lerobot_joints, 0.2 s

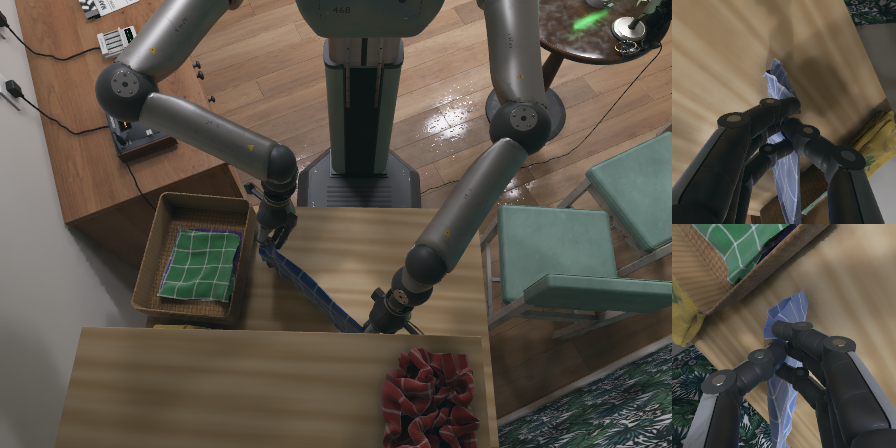R joints 87 37 -117 114 -72 -32 24, 481 -229 943, 27 -20 -94, -76 56 -34, 0, tips 0 -8 144, 23 -2 145, 0 8 148, -23 -4 145. L joints 79 8 -102 50 -53 2 -96, 704 20 942, 22 -25 -94, 61 -72 33, 0, tips 0 8 145, 23 5 144, 0 -8 149, -23 4 144. Torso joints 881. Base. Camera 874 -39 2008, -38 -3 -93, -1 100 -3
{"right_j1.pos": 86.8, "right_j2.pos": 36.5, "right_j3.pos": -116.9, "right_j4.pos": 113.8, "right_j5.pos": -72.2, "right_j6.pos": -32.2, "right_j7.pos": 24.1, "right_grip.pos": 0, "right_thumb_x.pos": 0.0, "right_thumb_y.pos": -8.1, "right_thumb_z.pos": 144.5, "right_index_x.pos": 23.0, "right_index_y.pos": -1.6, "right_index_z.pos": 144.6, "right_middle_x.pos": 0.0, "right_middle_y.pos": 8.0, "right_middle_z.pos": 148.4, "right_ring_x.pos": -23.0, "right_ring_y.pos": -3.7, "right_ring_z.pos": 145.2, "left_j1.pos": 78.9, "left_j2.pos": 8.0, "left_j3.pos": -102.1, "left_j4.pos": 49.6, "left_j5.pos": -53.2, "left_j6.pos": 2.0, "left_j7.pos": -96.2, "left_grip.pos": 0, "left_thumb_x.pos": 0.0, "left_thumb_y.pos": 8.4, "left_thumb_z.pos": 145.1, "left_index_x.pos": 23.0, "left_index_y.pos": 4.9, "left_index_z.pos": 144.4, "left_middle_x.pos": 0.0, "left_middle_y.pos": -7.6, "left_middle_z.pos": 149.3, "left_ring_x.pos": -23.0, "left_ring_y.pos": 4.4, "left_ring_z.pos": 144.2, "t1.pos": 881.0, "forward.pos": 0.0, "left.pos": 0.0, "turn_left.pos": 0.0}

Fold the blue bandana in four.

{"right_j1.pos": 84.9, "right_j2.pos": 34.2, "right_j3.pos": -118.2, "right_j4.pos": 113.7, "right_j5.pos": -72.7, "right_j6.pos": -36.5, "right_j7.pos": 26.9, "right_grip.pos": 0, "right_thumb_x.pos": 0.0, "right_thumb_y.pos": 1.3, "right_thumb_z.pos": 140.3, "right_index_x.pos": 23.0, "right_index_y.pos": -1.3, "right_index_z.pos": 144.3, "right_middle_x.pos": 0.0, "right_middle_y.pos": -3.0, "right_middle_z.pos": 144.4, "right_ring_x.pos": -23.0, "right_ring_y.pos": -5.2, "right_ring_z.pos": 144.4, "left_j1.pos": 77.3, "left_j2.pos": 11.3, "left_j3.pos": -101.8, "left_j4.pos": 53.9, "left_j5.pos": -49.8, "left_j6.pos": -0.1, "left_j7.pos": -96.7, "left_grip.pos": 0, "left_thumb_x.pos": 0.0, "left_thumb_y.pos": -2.7, "left_thumb_z.pos": 140.0, "left_index_x.pos": 23.0, "left_index_y.pos": 4.5, "left_index_z.pos": 144.0, "left_middle_x.pos": 0.0, "left_middle_y.pos": 4.9, "left_middle_z.pos": 144.5, "left_ring_x.pos": -23.0, "left_ring_y.pos": 4.9, "left_ring_z.pos": 144.1, "t1.pos": 881.0, "forward.pos": 0.0, "left.pos": 0.0, "turn_left.pos": 0.0}
